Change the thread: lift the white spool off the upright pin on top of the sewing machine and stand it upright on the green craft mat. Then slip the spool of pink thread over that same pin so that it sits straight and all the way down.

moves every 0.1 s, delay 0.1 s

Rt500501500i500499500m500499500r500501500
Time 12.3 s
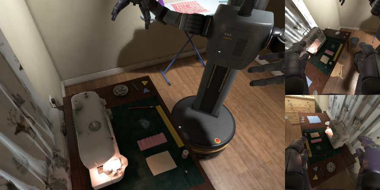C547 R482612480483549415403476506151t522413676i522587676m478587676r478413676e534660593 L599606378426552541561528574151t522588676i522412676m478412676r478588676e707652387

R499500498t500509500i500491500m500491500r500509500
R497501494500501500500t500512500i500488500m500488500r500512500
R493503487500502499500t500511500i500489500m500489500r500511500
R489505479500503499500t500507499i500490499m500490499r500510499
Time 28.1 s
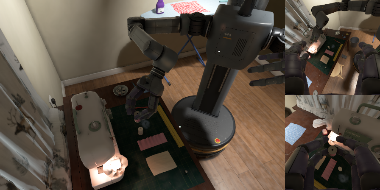C547 R489660371453566441422500563020t522480676i522520676m478521676r478479676e488637508 L599606378426552541561528574151t522588676i522412676m478412676r478588676e707652387

R455471509500505500500
R454472509500505500500r500507498
R452475510500505500500
R451478510500505501500
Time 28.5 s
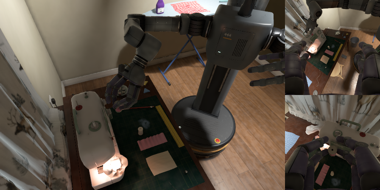C547 R468647375448566446427500569020t522480676i522520676m478521676r478479676e488633511 L599606378426552541561528574151t522588676i522412676m478412676r478588676e706652387

R450481510500504501500
R450484511499504500500m500493499r500507498
R448488511499504500500
R448491511500503501500
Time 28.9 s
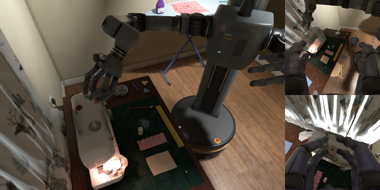C547 R445639379445566449432500573020t522480676i522520676m478521676r478479676e488632512 L599606378425552541561528574151t522588676i522412676m478412676r478588676e706652387

R452497510500502501500m500493498r500508498
R460502508
R473508506
R486511503
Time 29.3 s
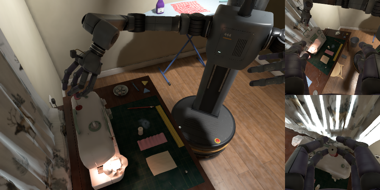C547 R425638383444566450434500575020t522480676i522520676m478521677r478479676e488632512 L599606378426552541561528574151t522588676i522412676m478412676r478588676e706652387

R495511501m500492497r500508497
R499508501
R500505501
Rr500509497
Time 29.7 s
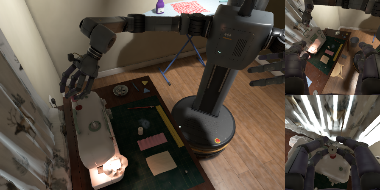C547 R423643383444566450434500575020t522480676i522520676m478520676r478479676e487633513 L599606378426552541561528574151t522588676i522412676m478412676r478588676e706652387

Rm500492497
hold
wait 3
R501500500
R502500500
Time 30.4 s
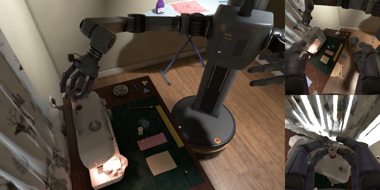C547 R423643383443566450434500575020t522480676i522520676m478520676r478479676e487634513 L599606378426552541561528574151t522588676i522412676m478412676r478588676e706652387

R502501500r500510496
R501503500m500491497
R500504500
R500505500
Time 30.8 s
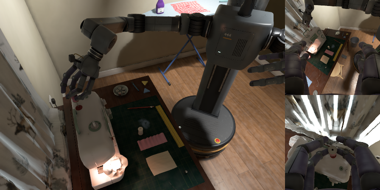C547 R423644383443566450434500575020t522480676i522520676m478521676r478480676e487634514 L599606378426552541561528574151t522588676i522412676m478412676r478588676e706652387

R500505500
R500500500
Rr500510497
hold
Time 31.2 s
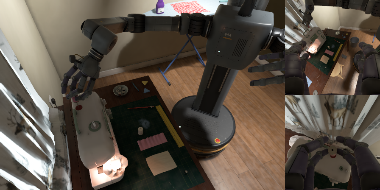C547 R424644384443566450434500575020t522480676i522520676m478520676r478480676e487634514 L599606378425552541561528574151t522588676i522412676m478412676r478588676e706652387

hold
hold
Rm500490497
hold
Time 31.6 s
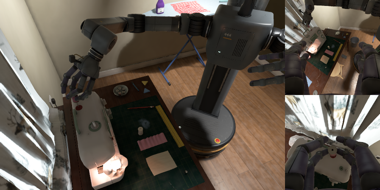C547 R424644384443566450434500575020t522480676i522520676m478520676r478480676e487634514 L599606378426552541561528574151t522588676i522412676m478412676r478588676e706652387

R499500500
R499499500
R500499500r500511497
hold
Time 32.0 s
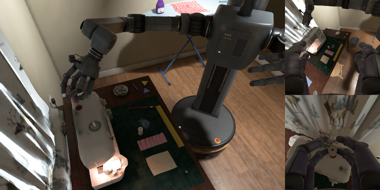C547 R423644383444566450434500575020t522480676i522520676m478520676r478480676e487634514 L599606378426552541561528574151t522588676i522412676m478412676r478588676e706652387

R500501500r500511497
R500503500
R500504500
R500504500
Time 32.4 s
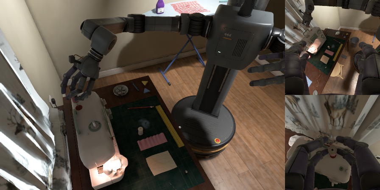C547 R423645383443566450434500575020t522480676i522520676m478520676r478480676e487634514 L599606378426552541561528574151t522588676i522412676m478412676r478588676e706652387

Rm500489497
hold
hold
hold
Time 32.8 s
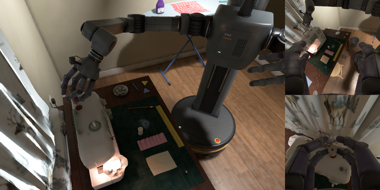C547 R423646383443566450434500575020t522480676i522520676m478520676r478480676e487634514 L599606378426552541561528574151t522588676i522412676m478412676r478588676e706652387

hold
R500503500r500512496
R500508501
R500513501
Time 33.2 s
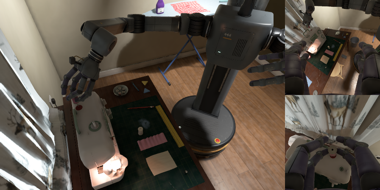C547 R423646383443566450434500575020t522480676i522520676m478520676r478480676e487634514 L599606378426552541561528574151t522588676i522412676m478412676r478588676e706652387

R500517500
R500518500
R500516500
R500511500m500488496
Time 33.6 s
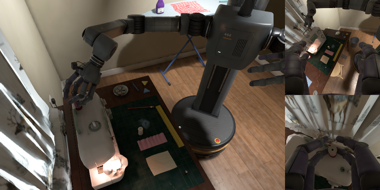C547 R423653383443566450434500575020t522480676i522520676m478520676r478480676e487636516 L599606378426552541561528574151t522588676i522412676m478412676r478588676e706652387

R501506500
R501503500
R500501500
hold
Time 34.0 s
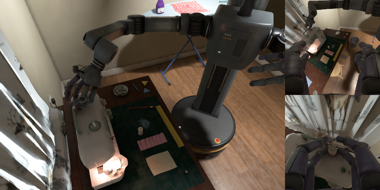C547 R423657383443566450434500575020t522480676i522520676m478520676r478480676e487637516 L599606378426552541561528574151t522588676i522412676m478412676r478588676e706652387

hold
Rt500492500i500508500m500497496r500503496
Rt500486500i500514500m500505497r500495497
Rm500507497r500493497
Rm500508499r500492499
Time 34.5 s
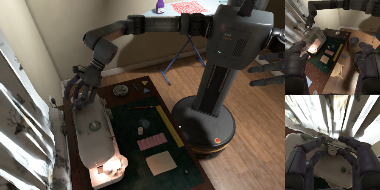C547 R423657383443566450434500575040t522470676i522529676m478523674r478478674e487637516 L599606378426552541561528574151t522588676i522412676m478412676r478588676e706652387

Rm500509502r500491502
Rm500507503r500493503
R501497501
R503493503
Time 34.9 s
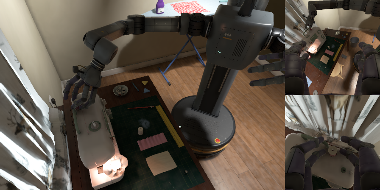C547 R423657383443566450434500575048t522466676i522534676m478533675r478468675e487637516 L599606378426552541561528574151t522588676i522412676m478412676r478588676e706652387

R508484507
R512474511
R517467514
R521466517
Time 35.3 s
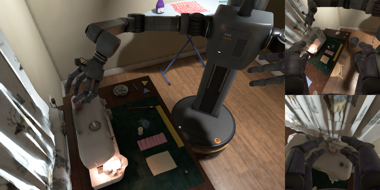C547 R427648387443565450434500575048t522466676i522534676m478533676r478467676e487636519 L599606378426552541561528574151t522588676i522412676m478412676r478588676e706652387

R522467518
R521470519
R517476515
R511485510
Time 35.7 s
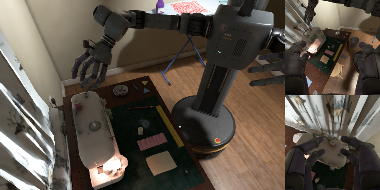C547 R437634395443565450434500575048t522466676i522534676m478533676r478467676e488633524 L599606378426552541561528574151t522588676i522412676m478412676r478588676e706652387

R506492505
hold
hold
hold
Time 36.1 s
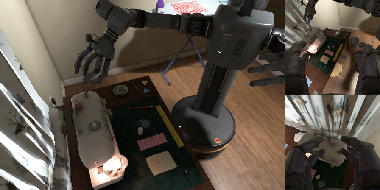C547 R439631397443566450434500575048t522466676i522534676m478533676r478467676e488633526 L599606378426552541561528574151t522588676i522412676m478412676r478588676e706652387

hold
hold
hold
hold
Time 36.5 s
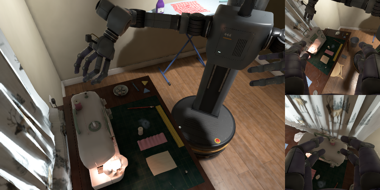C547 R439631397443566450434500575048t522466676i522534676m478533676r478467676e488633526 L599606378426552541561528574151t522588676i522412676m478412676r478588676e706652387

hold
hold
hold
hold
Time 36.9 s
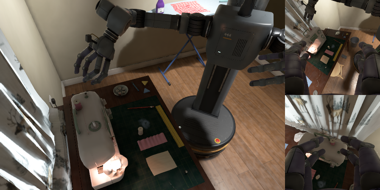C547 R439631397443566450434500575048t522466676i522534676m478533676r478467676e488633526 L599606378426552541561528574151t522588676i522412676m478412676r478588676e706652387

done
